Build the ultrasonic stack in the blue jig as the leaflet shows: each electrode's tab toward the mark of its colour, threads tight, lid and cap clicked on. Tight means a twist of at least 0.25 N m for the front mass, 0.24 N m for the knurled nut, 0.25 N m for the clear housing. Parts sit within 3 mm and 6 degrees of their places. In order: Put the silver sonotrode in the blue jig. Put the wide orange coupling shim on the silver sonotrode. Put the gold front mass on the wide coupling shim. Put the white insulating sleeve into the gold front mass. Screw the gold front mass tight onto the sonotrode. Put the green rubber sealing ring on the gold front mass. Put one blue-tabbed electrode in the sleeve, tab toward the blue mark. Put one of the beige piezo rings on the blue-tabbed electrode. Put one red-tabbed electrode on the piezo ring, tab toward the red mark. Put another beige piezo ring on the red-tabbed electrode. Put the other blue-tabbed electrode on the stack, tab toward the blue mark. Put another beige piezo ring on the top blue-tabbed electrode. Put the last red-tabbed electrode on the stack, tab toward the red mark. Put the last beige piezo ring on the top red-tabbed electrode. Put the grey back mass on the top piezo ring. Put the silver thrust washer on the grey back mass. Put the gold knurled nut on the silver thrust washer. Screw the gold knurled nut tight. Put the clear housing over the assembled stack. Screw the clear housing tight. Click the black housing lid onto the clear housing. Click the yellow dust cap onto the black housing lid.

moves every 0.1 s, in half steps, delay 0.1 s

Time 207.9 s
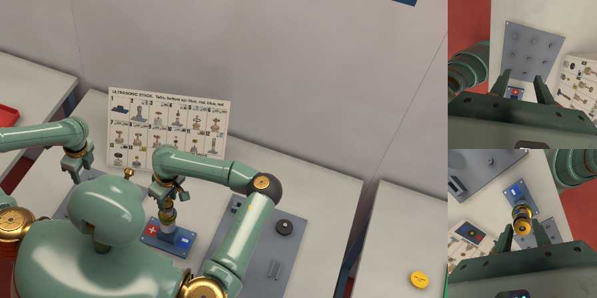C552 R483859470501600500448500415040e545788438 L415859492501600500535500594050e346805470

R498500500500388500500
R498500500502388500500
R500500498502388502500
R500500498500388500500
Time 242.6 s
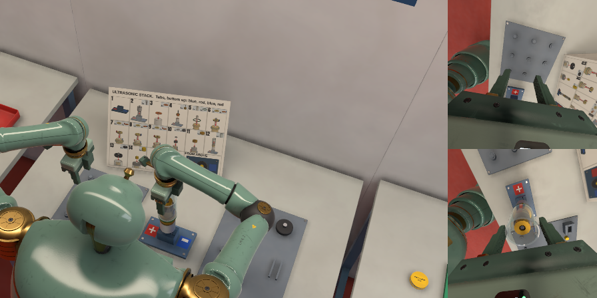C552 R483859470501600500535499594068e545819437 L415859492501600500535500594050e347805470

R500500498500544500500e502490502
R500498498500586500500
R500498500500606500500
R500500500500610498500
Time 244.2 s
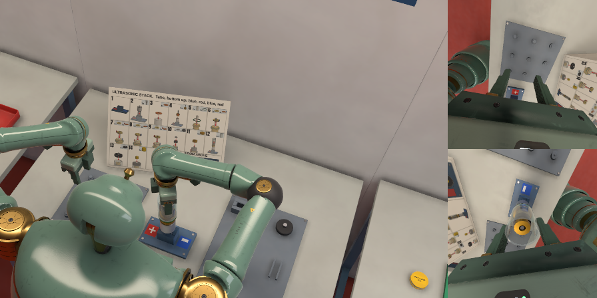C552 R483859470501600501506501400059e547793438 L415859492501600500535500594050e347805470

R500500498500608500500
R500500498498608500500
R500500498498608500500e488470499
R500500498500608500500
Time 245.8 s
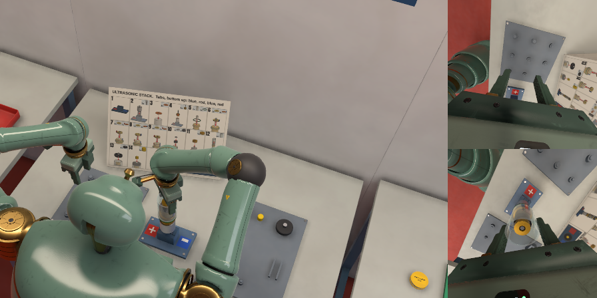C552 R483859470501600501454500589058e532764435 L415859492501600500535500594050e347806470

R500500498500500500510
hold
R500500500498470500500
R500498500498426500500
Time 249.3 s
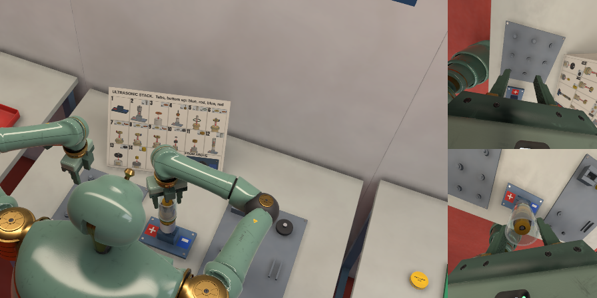C552 R483859470501600500596499529059e547811438 L415859492501600500535500594050e346806470

R500500500500582500500
R500500498500598500500
R500500498500598500500
R500500500500600498500e500470500
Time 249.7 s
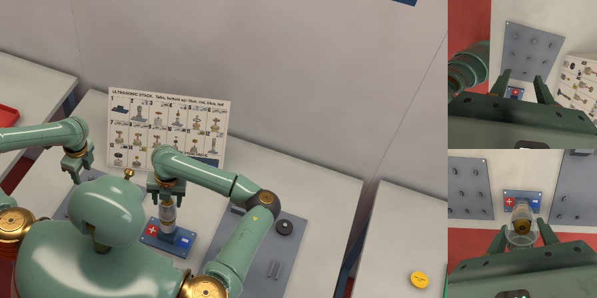C552 R483859470501600500599499483059e547806438 L415859492501600500535500594050e346806470

R500500500500600498500
R500500498500600498500
R500500498500598500500
R500500500500598500500
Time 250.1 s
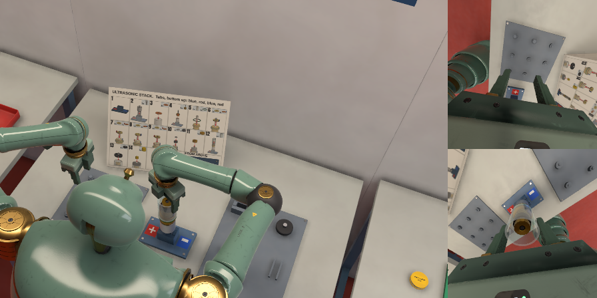C552 R483859470501600501563500422059e547799438 L415859492501600500535500594050e347805470

R500500500500600498500
R502500498500600498500
R502500498500596500500
R502500498498582500500
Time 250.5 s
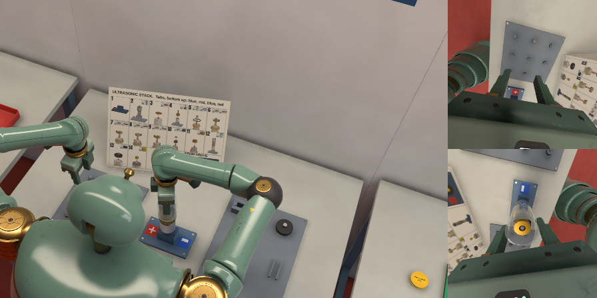C552 R483859470501600501496501400059e546792438 L415859492501600500535500594050e347805470

R500500498498566498500
R500500498498552498500
R500500498500542500500
R500500498500532500500
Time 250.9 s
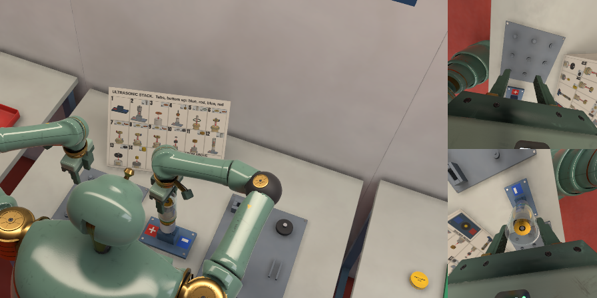C552 R483859470501600501448501415059e545786438 L415859492501600500535500594050e347805470

R500500498500524500500
R500500498500522500500
R500500498500520500500
R500500498500516500500
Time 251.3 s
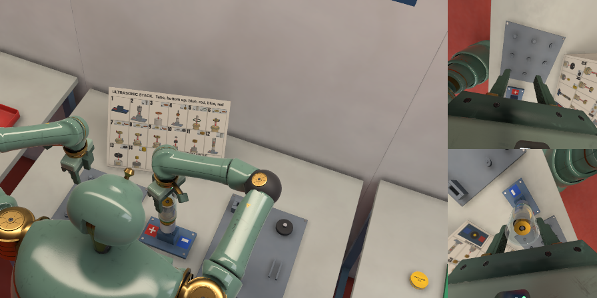C552 R483859470501600501434501425059e544785437 L415859492501600500535500594050e347805470

R500498498500496500500
hold
hold
hold
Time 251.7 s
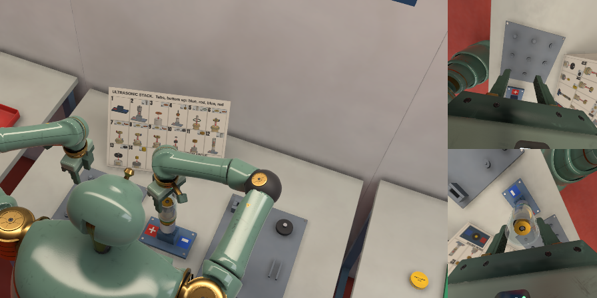C552 R483859470501600501432501426059e544784437 L415859492501600500535500594050e347805470

hold
R500498500500500500514
R500498500500500500513
hold
hold
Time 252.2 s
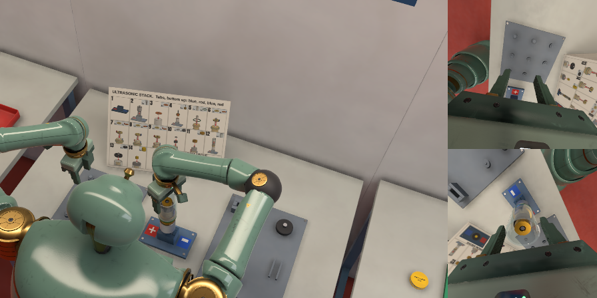C552 R483859470501600501432501426072e544784437 L415859492501600500535500594050e347805470

R500496498
R500484498
R500466498
R500440498
R504426499500500500460
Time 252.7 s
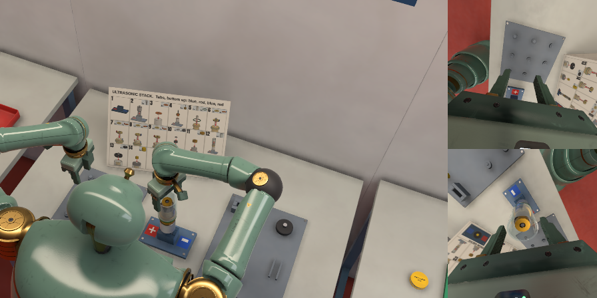C552 R483854470501600501432501426072e544782437 L415859492501600500535500594050e347805470

R516430501
R536454504
R560494507
R578526508
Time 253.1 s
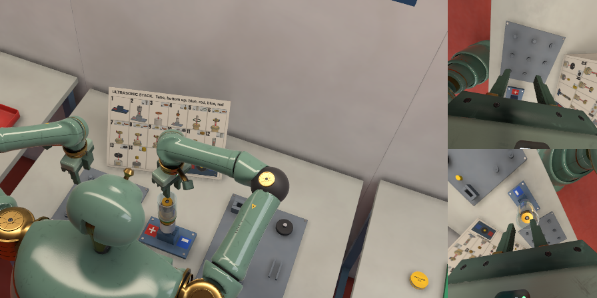C552 R488842471500600501432501426032e547775433 L415859492501600500535500594050e346805470

R592548509
R600558511
R602562511
R602562511
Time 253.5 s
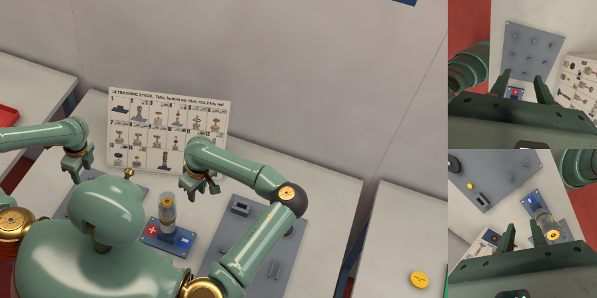C552 R507852473500600500432501426032e559782427 L415859492501600500535500594050e346805470

R602562511
R602562511
R600560511
R600560511
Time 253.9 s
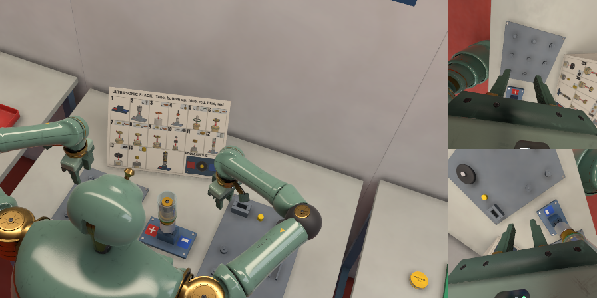C552 R529866476500600500432500426032e569793419 L415859492501600500535500594050e346805470

R602560511
R602560511
R601560513
R601560513
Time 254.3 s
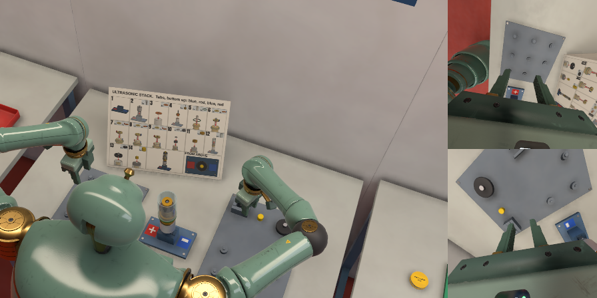C552 R550878478500600500433500426032e574802413 L415859492501600500535500594050e346805470

R601560513
R598560513502500498500
R591554513
R578544510
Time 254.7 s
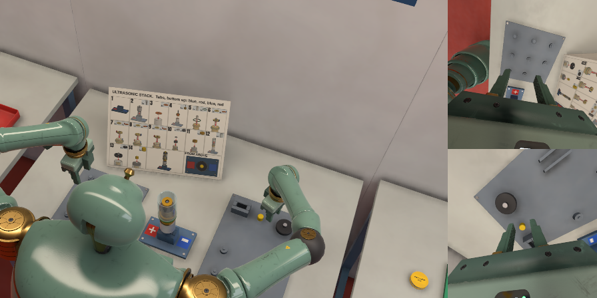C552 R571891480500600499433500426032e574811412 L415859492501600500535500594050e346805470

R553530509
R529518506
R511506504
hold
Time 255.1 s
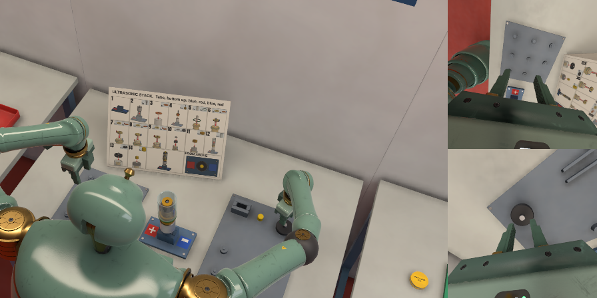C552 R581897481501600500433500426032e572817414 L415859492501600500535500594050e346805470

hold
hold
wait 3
R498510498e497498503
R499522496
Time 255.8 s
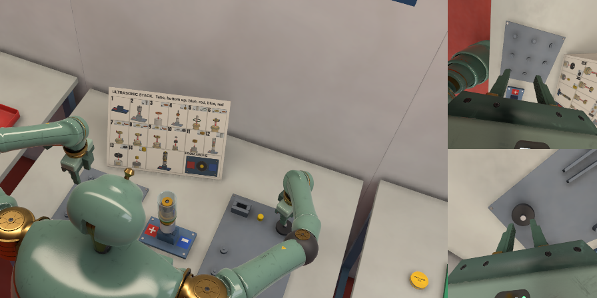C552 R581897482501600500433501426032e572817414 L415859492501600500535500594050e347805470

R501534496
R500542498
R498536500
R500524500
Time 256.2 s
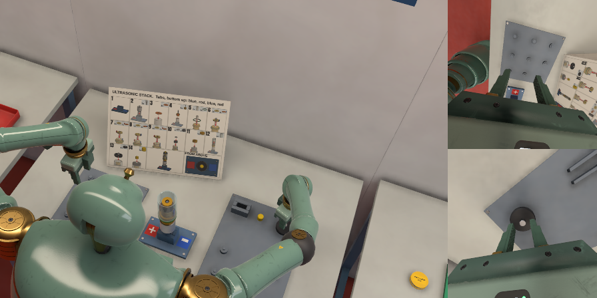C552 R582904481501600500433500426032e570820416 L415859492501600500535500594050e347805470

R500510500
hold
R500500498
hold
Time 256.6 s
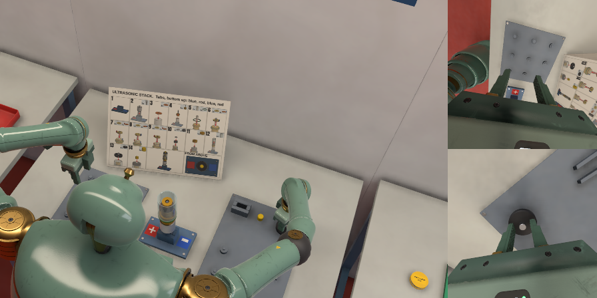C552 R581907481501600500433501426032e568822416 L415859492501600500535500594050e347805470

hold
R500498500500500500476
hold
hold
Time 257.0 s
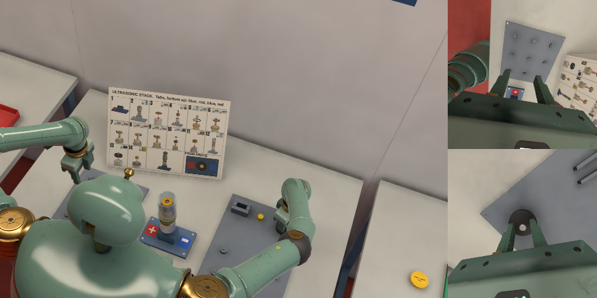C552 R582907481501600500433501426018e568822416 L415859492501600500535500594050e347805470

hold
hold
R498498498500500500495
hold
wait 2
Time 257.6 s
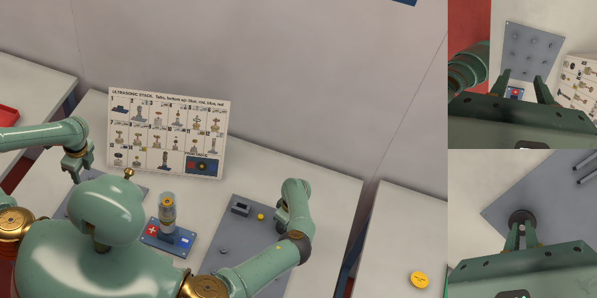C552 R581907481501600500433501426013e568822416 L415859492501600500535500594050e347805470

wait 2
R500488500
R498472500
R494446499
R484424497
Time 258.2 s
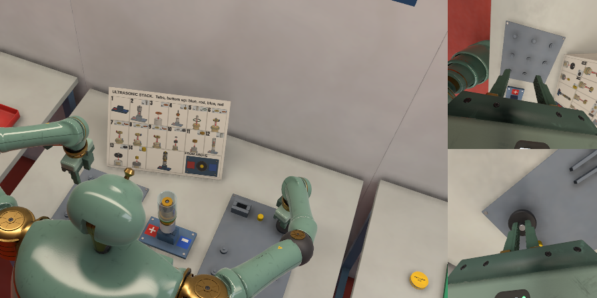C552 R581904481501600500433501426013e569821416 L415859492501600500535500594050e347805470

R466410495
R446406493e524440483
R426414491
R411428487
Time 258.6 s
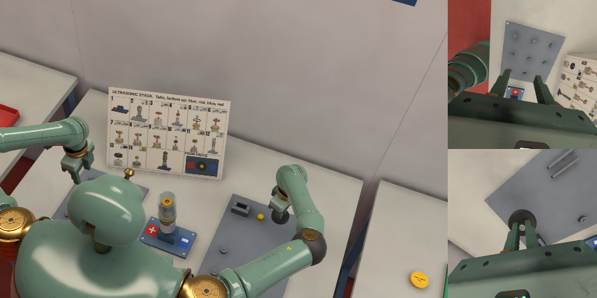C552 R573886480502600501433502426013e575810411 L415859492501600500535500594050e347805470

R401438487
R399442487
R398444489
R398444489
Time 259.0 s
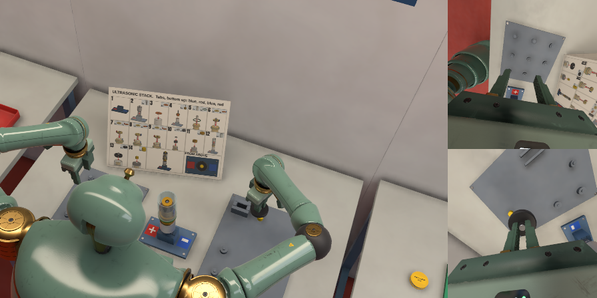C552 R553873478502600501433502426013e576802411 L415859492501600500535500594050e347805470

R396444488
R397444486e473454533
R397444486
R399442487
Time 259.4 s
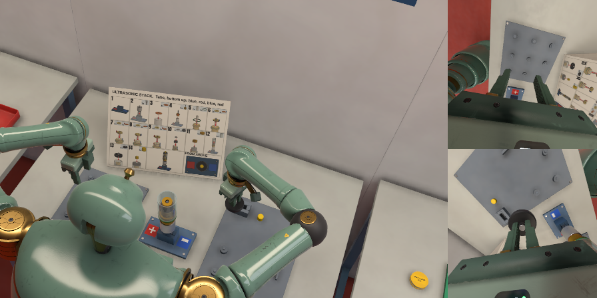C552 R532862476501600501433502426013e572794416 L415859492501600500535500594050e347805470

R398444489
R396444488
R397444486
R399444487
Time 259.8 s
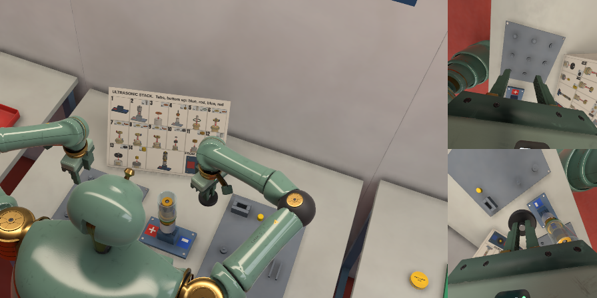C552 R511850473501600501432502426013e564784423 L415859492501600500535500594050e347805470

R401446487
R404448490
R418460491
R434478492
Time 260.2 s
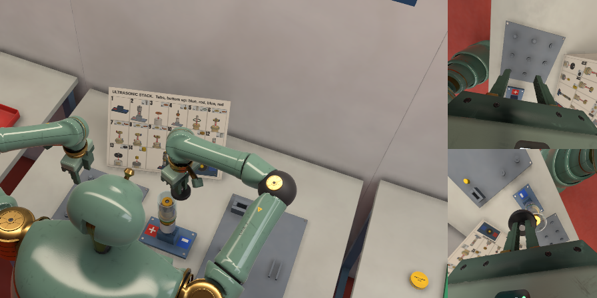C552 R491839471501600501432502426013e551774430 L415859492501600500535500594050e347805470

R458510493
R478534495
R492540498
R498532500
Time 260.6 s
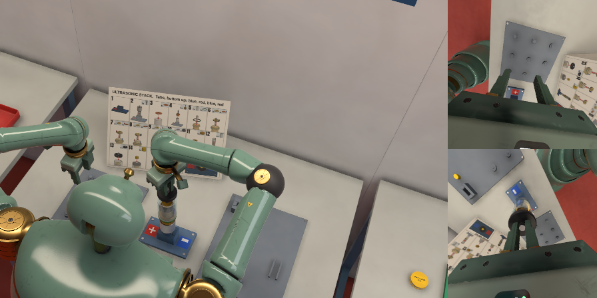C552 R483842470501600501433501426013e544773434 L415859492501600500535500594050e347805470

R498516500
hold
hold
R502500498
hold
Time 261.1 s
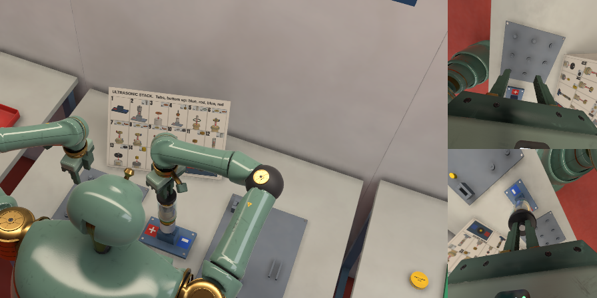C552 R482846470501600501433501426013e544776435 L415859492501600500535500594050e346805470

hold
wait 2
R502502500
R502506500
R502510500
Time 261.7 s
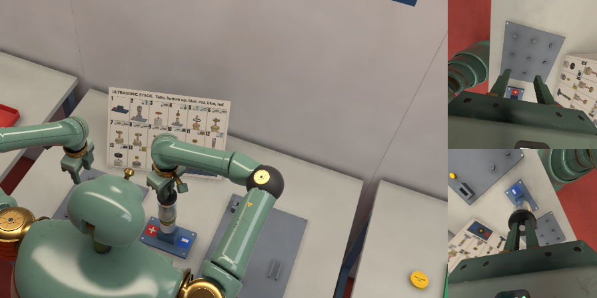C552 R483846470501600501433501426013e544776435 L415859492501600500535500594050e346805470

R500510498
R500510498
R500510500
R500508500
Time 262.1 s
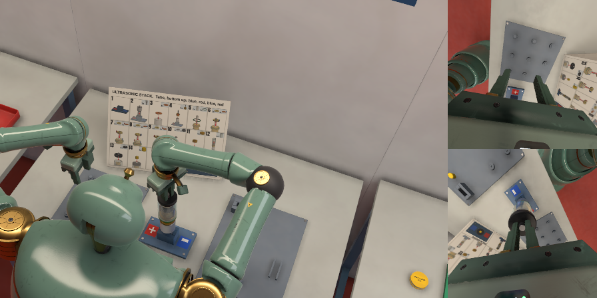C552 R483848470501600501433501426013e545778435 L415859492501600500535500594050e346805470

R500510498
R500512498
hold
hold
